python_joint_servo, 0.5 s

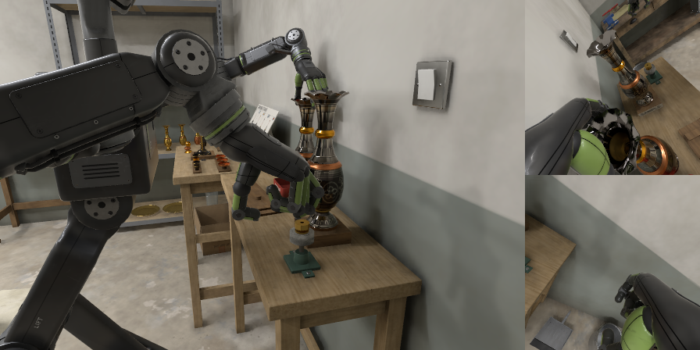R joints 98 116 -77 141 -97 75 -145, 285 -410 241, 0 0 -100, 99 -16 0, 26, tips 17 18 106, 16 76 108, 6 44 74, -10 40 66, -21 39 59. L joints 102 37 -79 58 120 -91 -55, 559 211 335, 0 0 -100, -14 99 0, 96, tips 14 15 122, 22 -108 122, 4 -98 126, -13 -100 121, -28 -99 105. Torso joints 446. Base. Camera 178 -793 429, 22 93 -30, 97 -23 -2
right.servo_j([1.719, 2.030, -1.342, 2.453, -1.695, 1.311, -2.529])
right.gripper.move(0.026)
right.move_thumb(0.017, 0.018, 0.106)
right.move_index(0.016, 0.076, 0.108)
right.move_middle(0.006, 0.044, 0.074)
right.move_ring(-0.010, 0.040, 0.066)
right.move_little(-0.021, 0.039, 0.059)
left.servo_j([1.787, 0.653, -1.372, 1.006, 2.098, -1.589, -0.958])
left.gripper.move(0.096)
left.move_thumb(0.014, 0.015, 0.122)
left.move_index(0.022, -0.108, 0.122)
left.move_middle(0.004, -0.098, 0.126)
left.move_ring(-0.013, -0.100, 0.121)
left.move_little(-0.028, -0.099, 0.105)
torso.move(0.446)
base.move(0.000, 0.000, 0.000)

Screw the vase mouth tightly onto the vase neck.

right.servo_j([1.720, 2.032, -1.339, 2.452, -1.690, 1.314, -2.532])
right.move_thumb(0.016, 0.018, 0.106)
left.servo_j([1.865, 0.804, -1.470, 1.325, 1.920, -1.312, -0.340])
left.move_thumb(0.013, 0.023, 0.117)
left.move_index(0.022, -0.118, 0.116)
left.move_middle(0.004, -0.115, 0.121)
left.move_ring(-0.013, -0.116, 0.116)
left.move_little(-0.028, -0.111, 0.098)
